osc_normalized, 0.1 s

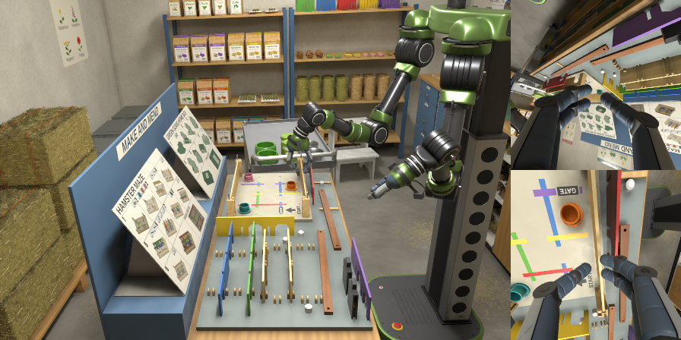R 583 34 1015, -10 1 -100, -99 4 10, 13, tips 0 -15 145, 12 14 146, -12 14 146. L 405 467 1119, 46 -50 -73, 67 74 -8, 13, tips 0 15 146, 12 -14 146, -12 -15 147. Base. Camera 742 1592 1710, 2 -91 -40, -100 0 -4

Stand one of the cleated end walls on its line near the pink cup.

[-0.001, -0.004, 0.001, 0.000, 0.000, 0.000, 0.80, 0.000, 0.000, 0.000, 0.000, 0.000, 0.000, 0.000, 0.000, 0.000, -0.001, -0.005, 0.002, 0.000, 0.000, 0.000, 0.79, 0.000, 0.000, 0.000, 0.000, 0.000, 0.000, 0.000, 0.000, 0.000, 0.018, 0.051, 0.000]
